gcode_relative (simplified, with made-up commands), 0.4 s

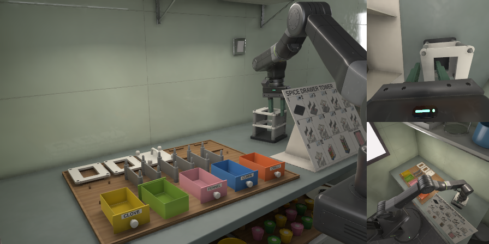R 647 -390 128, -6 -3 -100, 98 19 -7, 40. Base. Camera -141 702 410, 79 -57 -24, -59 -80 -3

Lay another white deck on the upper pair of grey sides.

G91 G1 X2.3 Y0.2 Z14.6 A0.4 B-0.6 C0.0 S68.4
